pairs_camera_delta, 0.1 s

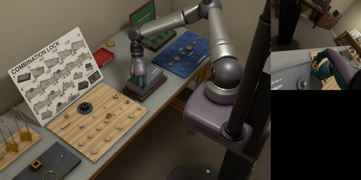R 30 -34 1696, 0 70 72, 10 71 -69, 17, tips 14 30 124, 24 62 125, 6 63 125, -10 43 56, -22 42 51. Base. Camera 1272, 0 -70 -71

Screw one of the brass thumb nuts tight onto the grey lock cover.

position x=+0 y=+0 z=+0 rotation rx=-0.2 ry=+22.8 rz=+23.9 grip=-15 thumb thumb_x=+3 thumb_y=+15 thumb_z=-5 index index_x=-2 index_y=-8 index_z=-2 middle middle_x=+0 middle_y=-6 middle_z=-3 ring ring_x=+0 ring_y=+0 ring_z=+0 little little_x=+0 little_y=+0 little_z=+0 | base forward=+0 left=+0 turn_left=+0.0
